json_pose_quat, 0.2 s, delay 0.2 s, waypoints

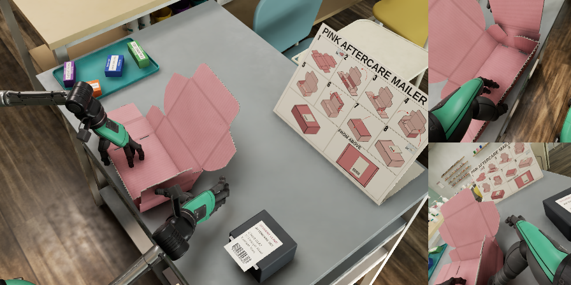R 670 -190 915, 22 88 -41, 93 -31 -18, 96, tips 15 -36 106, 21 129 107, 4 130 108, -13 130 105, -30 124 85. L 561 38 856, -32 9 -94, -81 48 32, 64, tips 22 -41 124, 21 -106 124, -3 -134 115, -12 -106 122, -28 -104 102. Base. Camera 324 -758 1895, 38 50 -78, 80 -60 0
{"right": {"position": [0.670, -0.190, 0.915], "rotation": [0.375, -0.709, -0.450, -0.392], "gripper": 0.096, "thumb": [0.015, -0.036, 0.106], "index": [0.021, 0.129, 0.107], "middle": [0.004, 0.130, 0.108], "ring": [-0.013, 0.130, 0.105], "little": [-0.030, 0.124, 0.085]}, "left": {"position": [0.561, 0.038, 0.856], "rotation": [0.116, 0.493, -0.854, -0.121], "gripper": 0.064, "thumb": [0.022, -0.041, 0.124], "index": [0.021, -0.106, 0.124], "middle": [-0.003, -0.134, 0.115], "ring": [-0.012, -0.106, 0.122], "little": [-0.028, -0.104, 0.102]}, "base": [0.000, 0.000, 0.000]}

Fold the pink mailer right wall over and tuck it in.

{"right": {"position": [0.687, -0.164, 0.913], "rotation": [0.421, -0.683, -0.468, -0.371], "thumb": [0.015, -0.036, 0.105], "middle": [0.004, 0.131, 0.108], "little": [-0.030, 0.125, 0.083]}, "left": {"position": [0.561, 0.040, 0.844], "rotation": [0.133, 0.490, -0.850, -0.143], "thumb": [0.022, -0.042, 0.124], "middle": [-0.003, -0.135, 0.115]}}
